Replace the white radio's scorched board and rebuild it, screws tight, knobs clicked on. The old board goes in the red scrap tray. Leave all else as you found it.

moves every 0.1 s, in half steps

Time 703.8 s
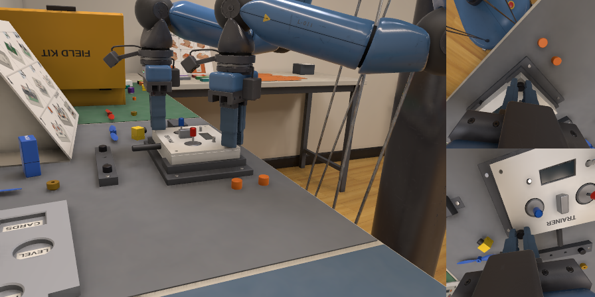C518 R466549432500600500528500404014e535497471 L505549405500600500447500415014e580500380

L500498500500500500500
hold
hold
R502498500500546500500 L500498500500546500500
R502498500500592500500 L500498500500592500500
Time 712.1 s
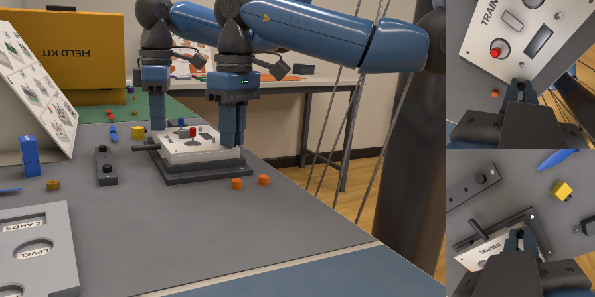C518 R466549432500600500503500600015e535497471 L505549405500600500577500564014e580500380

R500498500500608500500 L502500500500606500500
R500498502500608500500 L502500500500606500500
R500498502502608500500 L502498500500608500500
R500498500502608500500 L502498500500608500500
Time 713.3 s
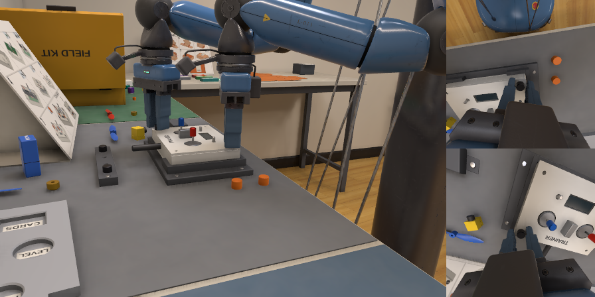C518 R466549432500600500580500440023e535497471 L505549405500600500509500400022e580500380

R502500500500398498500 L500500500500398500500
R500500500500392500500 L500500500500392500500
R500500500500392500500 L500500500500392500500
R502500500500394500500 L500500500500392500500
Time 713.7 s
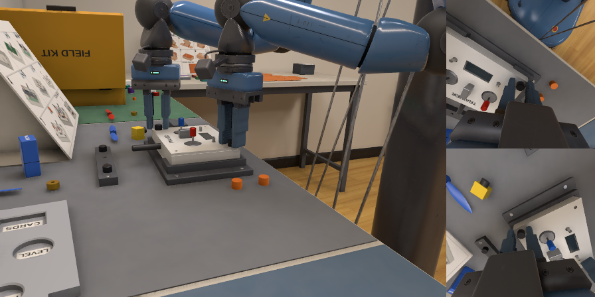C518 R466549432500600500599500516023e535497471 L505549405500600500578500437022e580500380

R500500500500394500500 L502500500500392500500
R500500500500392500500 L502500500500392500500
R500498500500392500500 L500498500500392500500
R500498500500392500500 L500498500500394500500
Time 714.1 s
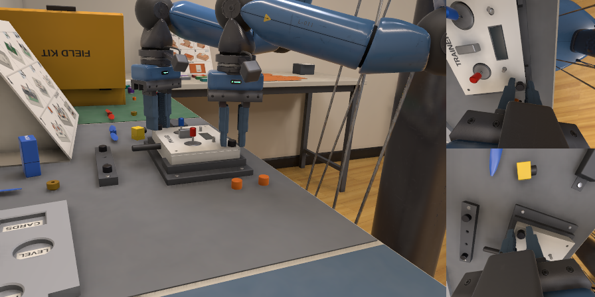C518 R466549432500600500555500583023e535497471 L505549405500600500599500516022e581500380

R500500500500392500500 L500500500500394500500
R500500500500392500500 L500500500500392500500
R502500500500392500500 L500500500500392500500
R502500500500392500500 L500500500500392500500
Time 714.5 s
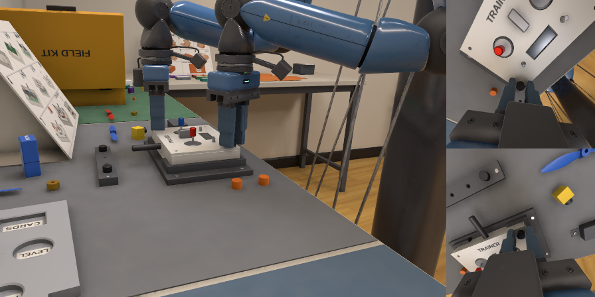C518 R466549432500600500476500597023e535497471 L505549405500600500556500583022e580500380

R500498500500392500500 L500500500500392500500
R500498500500394500500 L500498500500392500500
R500500500500392500500 L500498500500392500500
R500500500500392500500 L500500500500394500500
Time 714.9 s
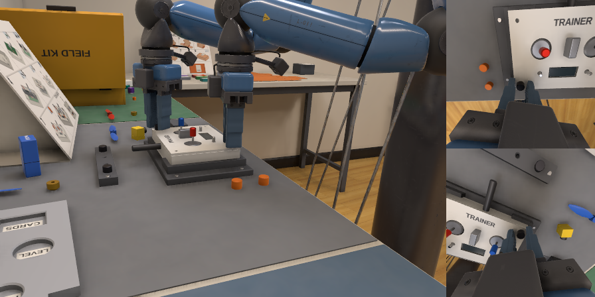C518 R466549432500600500418500557023e535497471 L505549405500600500486500599022e580500380

R500500500500394500500 L500500500500394500500
R500500500500394500500 L500500500500392500500
R500500500500392500500 L500500500500392500500
R500498500500392500500 L500500500500392500500
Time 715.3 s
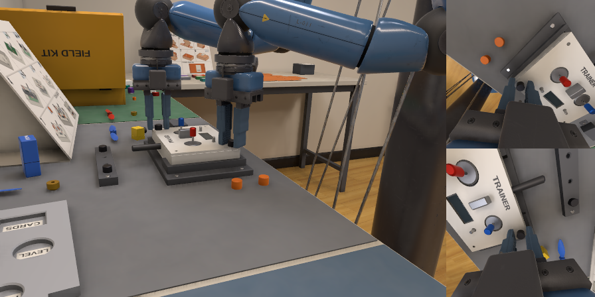C518 R466549432500600500405500468023e535497471 L505549405501600500413501548022e580500381

R500498500500392500500 L502498500500392502500
R500498500500392500500 L502498500500392502500
R500500500500392500500 L500500500500392500500
R500500500500392500485 L500500500500392500485
